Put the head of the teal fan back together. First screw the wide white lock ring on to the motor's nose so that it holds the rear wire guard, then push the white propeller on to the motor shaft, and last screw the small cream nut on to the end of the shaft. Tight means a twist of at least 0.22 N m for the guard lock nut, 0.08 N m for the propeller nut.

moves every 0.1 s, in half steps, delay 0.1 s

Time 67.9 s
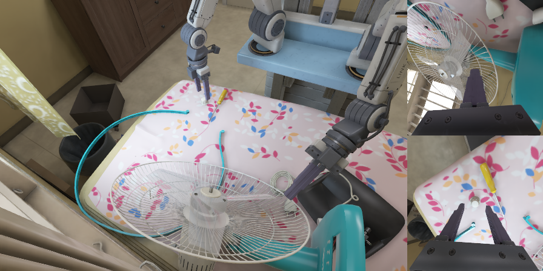C553 R481669424500600500556500417051e518547448 L532642304430549448570531436000e600555378

R500542500 L466522474
R500536500 L472520477
R500524500 L474518480
R500512500 L477518483
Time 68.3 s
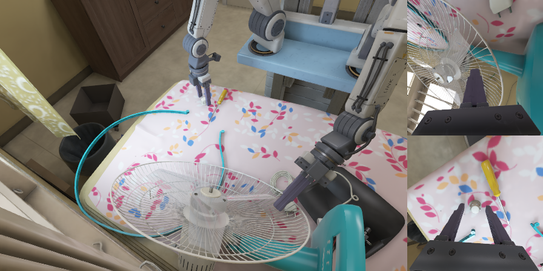C553 R481676424500600500556500417051e513549445 L527646299430549448570531436000e596559373

L484512488
hold
hold
R500498500500500500494
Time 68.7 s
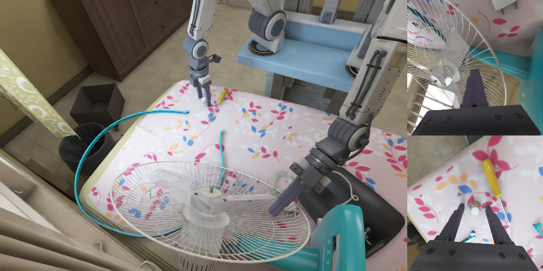C553 R481676424500600500556500417051e513550445 L524648298430549448570531436000e595561372

hold
R500500500500500500494
R500500500
R500500500500500500494
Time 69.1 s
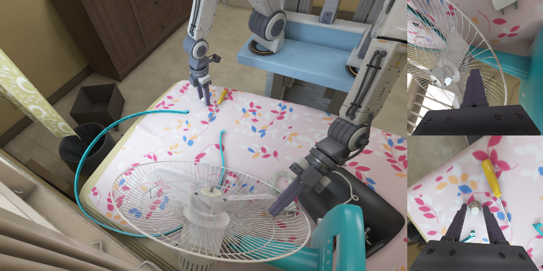C553 R481676424500600500556500417039e513550445 L524648298430549448570531436000e594561372

hold
R500500500500500500494
hold
R500500500500500500494
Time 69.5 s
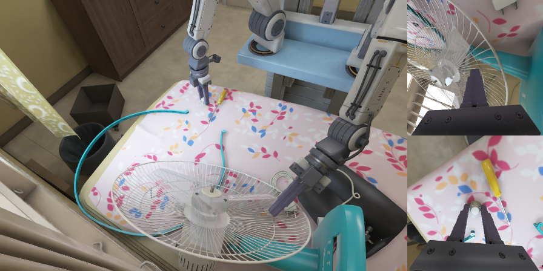C553 R481676424500600500556500417028e513550445 L524648298430549448570531436000e595561372

hold
hold
hold
hold
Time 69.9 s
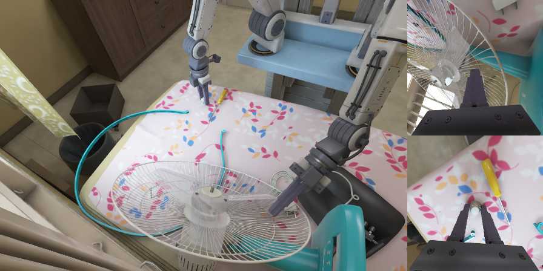C553 R481676424500600500556500417027e513550445 L524648298430549448570531436000e595561372

hold
hold
hold
hold
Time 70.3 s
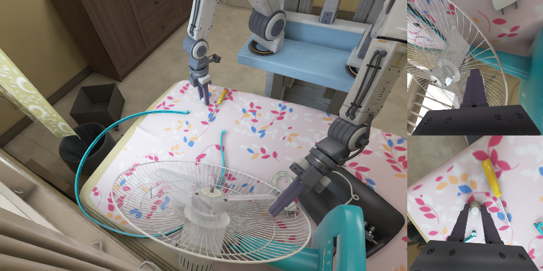C553 R481676424500600500556500417027e513550445 L524648298430549448570531436000e595561372

hold
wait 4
R500472497
R499442493500498500500
R499408484499496501500
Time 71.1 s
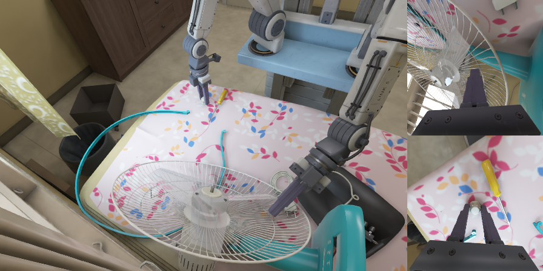C553 R481672423500600500556500417027e516548446 L524648298430549448570531436000e595561372

R500392476499488501500
R507386454493470504500
R510390430488450505500
R517408405482428510500
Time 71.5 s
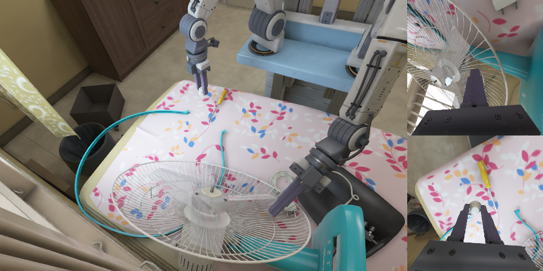C553 R481653416498600497568499427027e528543453 L524648298430549448570531436000e594561372

R519428389479412516500
R521442379479404521500
R521450377479402527500
R521452377480402531500
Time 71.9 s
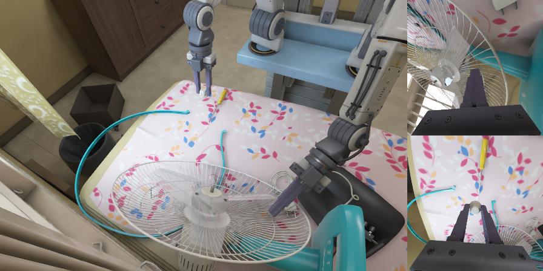C553 R484642396492598482596503473027e533542453 L524648298430549448570531436000e594561372

R523452378481402536500
R523452378484404539500
R523452378485406543500
R521452377486408547500
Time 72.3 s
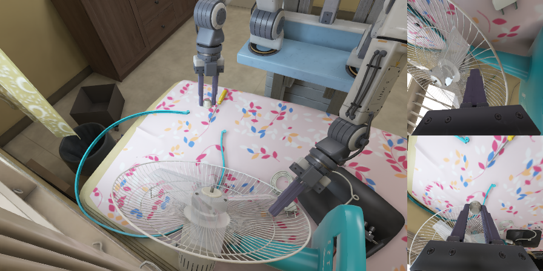C553 R488633375485593466593525528027e535542451 L524648298430549448570531436000e594561372

R521450377486410550500
R523450378488412556500
R523450378490414557500
R523450378492416563500
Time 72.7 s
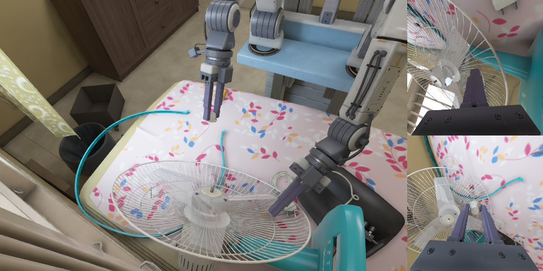C553 R492625354479584451554552566027e535543446 L525648298430549448570531436000e595561372

R521450379493418565500
R522452381496422568500
R521458385498428566500
R511480401498446552500
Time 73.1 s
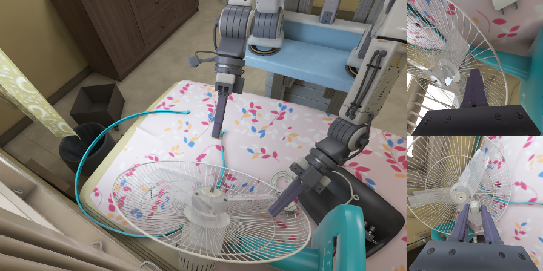C553 R495617333474574438495563577027e535546438 L524648298430549448570531436000e594561372

R502500424500468533500
R498510456499486514500
R498506480500494506500
hold
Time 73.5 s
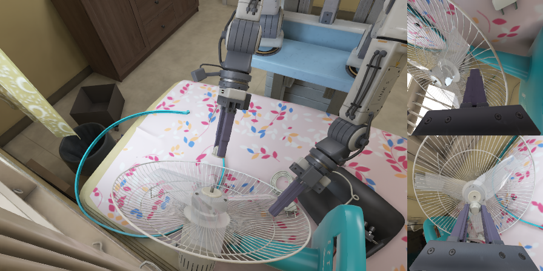C553 R495617323473570434474561575027e534549431 L524648298430549448570531436000e594561372

hold
hold
R494518484
R489536467499502501500
R486550454
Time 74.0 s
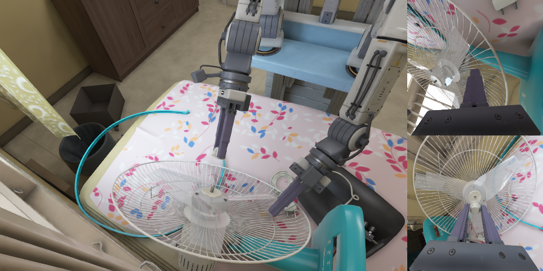C553 R495618321473570434474561575027e533550428 L525648298430549448570531436000e595561372

R487550453
R488542460
R490534468
R492526475
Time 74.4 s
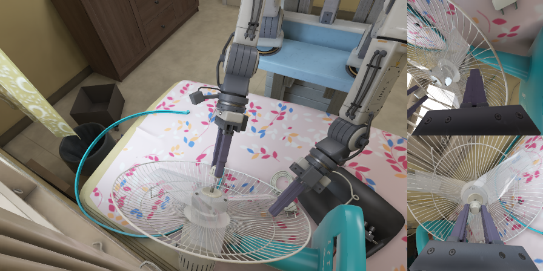C553 R493627314472569434474561575027e530556420 L524648298430549448570531436000e594561372

R491522478
R493520480
R493518483
R494512487
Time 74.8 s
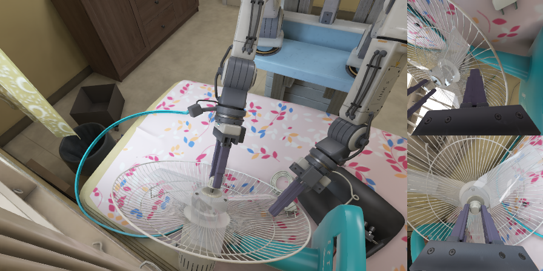C553 R491631310472569434474561575027e529559417 L524648298430549448570531436000e595561372

R496508493500500500504
hold
hold
hold
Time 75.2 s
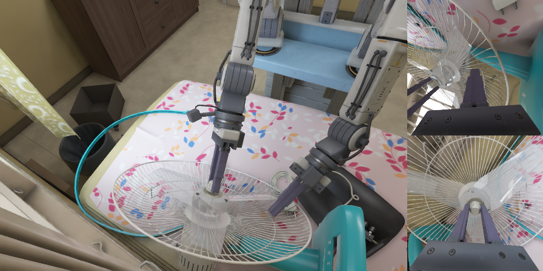C553 R491632309472569434474561575026e529559416 L524648298430549448570531436000e594561372

hold
hold
hold
hold
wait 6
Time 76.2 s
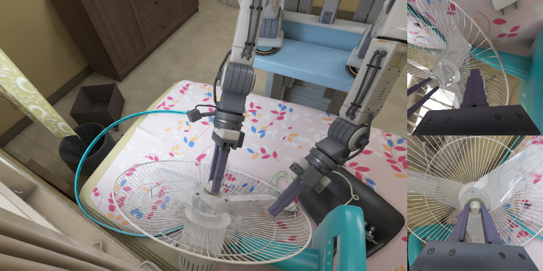C553 R491632309472569434474561575026e529559416 L524648298430549448570531436000e594561372

hold
hold
hold
hold
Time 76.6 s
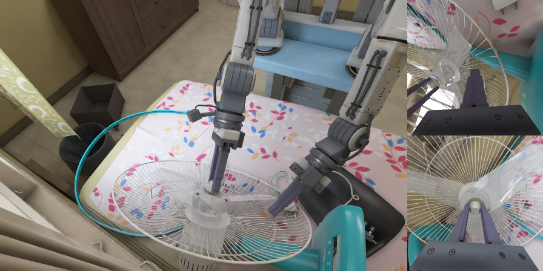C553 R491632309472569434474561575026e529559416 L524648298430549448570531436000e595561372

hold
hold
hold
R501502499488530471500
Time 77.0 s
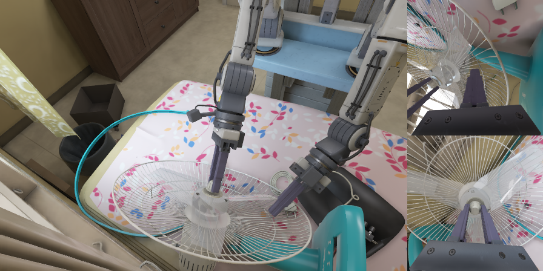C553 R491632309472569434474561575026e529559416 L524648298430549448570531436000e595561372

R501502499475560442500
R501502499466584420500
R501502499464590412500
R501502499463592410500
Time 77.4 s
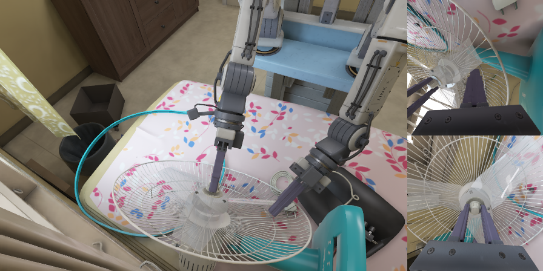C553 R491632309472569434521572566026e529559416 L525648298430549448570531436000e595561372

R501502499463592410500
R501502499463592410500
R501502499463592410500
R501502499463592410500
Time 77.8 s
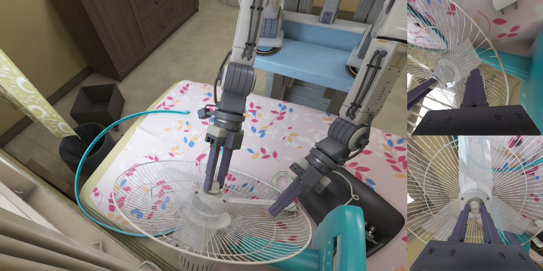C553 R491632309472569434582554521026e529559416 L525648298430549448570531436000e595561372

R503502497463592410500
R503502497463592410500
R503504497463592410500
R503502497463592410500
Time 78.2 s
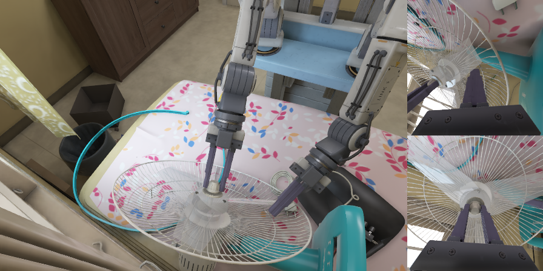C553 R491632309472569434593503463026e529559416 L525648298430549448570531436000e595561372

R503502497463592410500
R503502497463590410500
R503502497463590410500
R502502496463590410500
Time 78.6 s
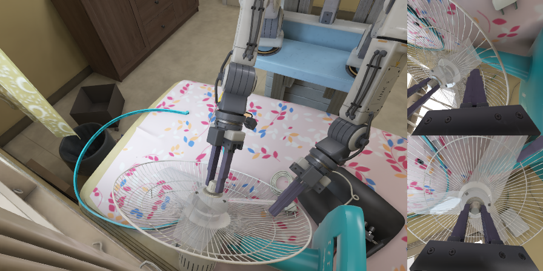C553 R491632309472569434548450428026e529559415 L524648298430549448570531436000e595561372

R500502497463592410500
R500502497463592410500
R500502497463592410500
R500502497463592410500
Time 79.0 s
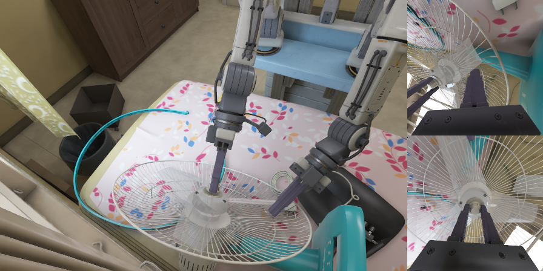C553 R491632309472569434474428436026e529559415 L525648298430549448570531436000e595561372

R500502497463592410500
R500502497464592412500
R500502497465586416500
R500502497475560442500
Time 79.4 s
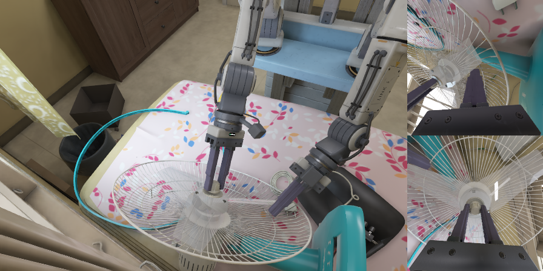C553 R491632308472569434416449482026e529560415 L525648298430549448570531436000e595561372

R501502499486532469500
R501502499495510488500
hold
hold
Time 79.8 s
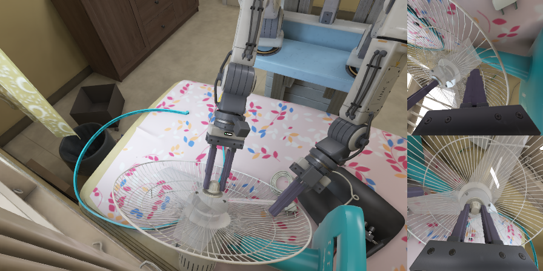C553 R491632308472569433406466504026e529560415 L524648298430549448570531436000e595561372

hold
R501502499500498500516
hold
hold
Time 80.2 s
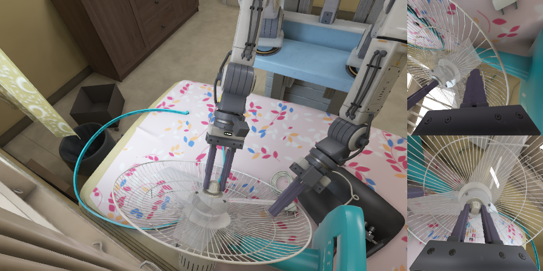C553 R491632308472569433406466504041e529560415 L524648298430549448570531436000e595561372

hold
R500498500502494506500
R500498500512470529500
R500498500524442557500
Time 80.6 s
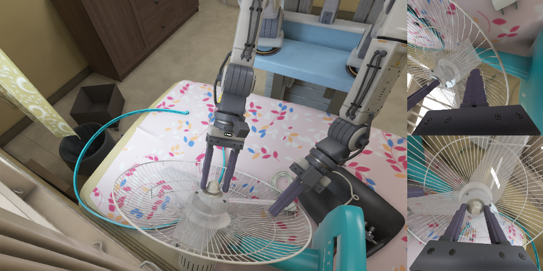C553 R491632308472569433407465502042e529560415 L525648298430549448570531436000e595561372

R500500500531420577500
R500500500535412584500
R500500500535410587500
R500500500536408588500
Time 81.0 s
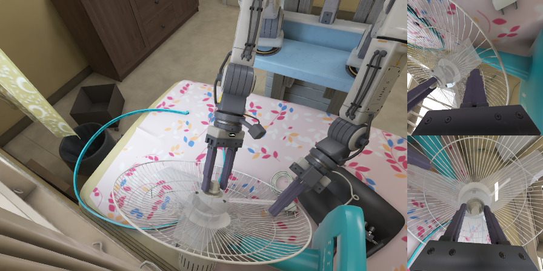C553 R491632308472569434440434456042e529560415 L524648298430549448570531436000e595561372

R501500501536408588500
R501500501536408588500
R501500501535410587500
R500500500535410587500
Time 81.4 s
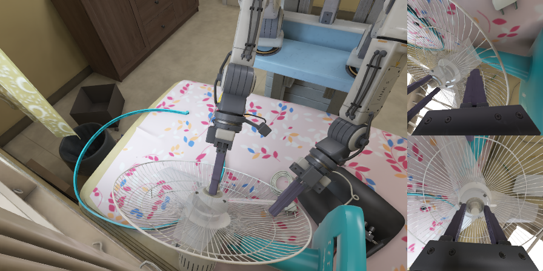C553 R491632308472569433511433426042e529560415 L524648298430549448570531436000e595561372

R500498500536410588500
R499498501536410588500
R500498500537410587500
R500500500537410587500
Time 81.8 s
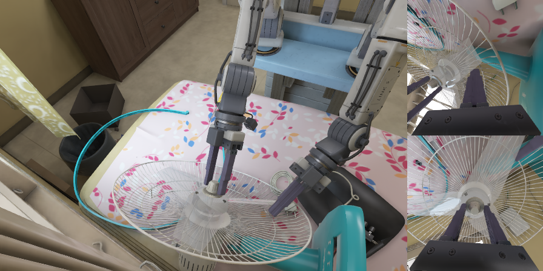C553 R491632308472569433575472440042e529559415 L524648298430549448570531436000e595561372

R500500500536408588500
R500500500536408588500
R499500501536408588500
R500500500536410588500
